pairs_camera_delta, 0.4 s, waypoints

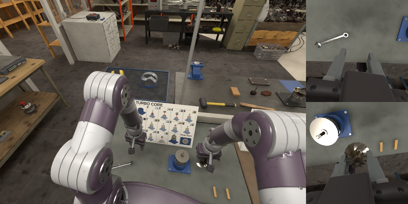R 247 286 685, 1 69 72, 99 7 -8, 40. L -83 237 742, 0 69 72, 96 20 -19, 46. Base. Camera 1790, 0 -70 -72

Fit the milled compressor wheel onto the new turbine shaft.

R: position x=-78 y=-32 z=+47 rotation rx=-0.1 ry=-0.4 rz=+0.3 grip=-10 | L: position x=+0 y=+0 z=+1 rotation rx=+0.0 ry=+0.1 rz=+0.0 | base forward=+0 left=+0 turn_left=+0.0
